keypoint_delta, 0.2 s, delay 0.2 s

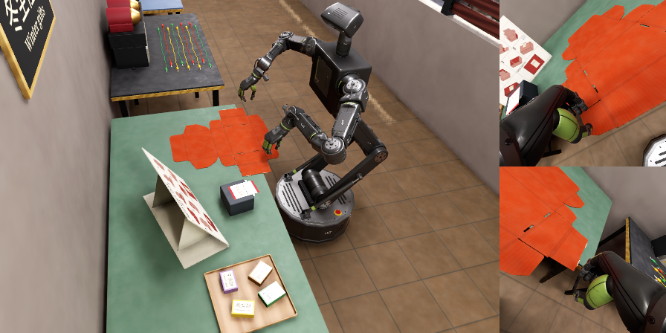R 25 1146 1795, 7 100 4, -97 8 -25, 25, tips 15 27 124, 21 67 125, 4 68 125, -12 68 122, -28 70 110. L 146 1152 1365, 7 100 3, 97 -7 25, 26, tips 15 -26 124, 21 -68 125, 4 -67 125, -12 -68 122, -28 -70 109. Base. Camera 1198, 2 68 73, 100 -3 0

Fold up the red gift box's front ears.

R535503486435509498435485502t500500500i500500500m500500500r500500500l500500500 L536502476440507504431481510t500500500i500500500m500500500r500500500l500500500 B500500500
